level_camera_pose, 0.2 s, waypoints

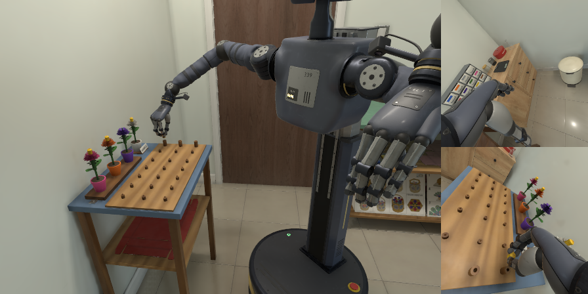R -297 503 1248, -2 100 -2, -56 -3 -83, 5, tips 16 36 123, 24 55 125, 5 58 125, -10 41 57, -22 42 51. L 224 228 357, 0 100 0, 85 0 53, 96, tips 15 12 123, 21 -106 124, 4 -106 125, -13 -107 122, -28 -104 102. Base. Camera 588, -2 43 90, 100 5 0
R426626562498600498444497417005t500500500i500500500m500500500r500500500l500500500 L556557339500600500585500553096t500500500i500500500m500500500r500500500l500500500 B500500500

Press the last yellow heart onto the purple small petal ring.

R415613552498600498417497444000t501519493i497489496m500491496r500501499
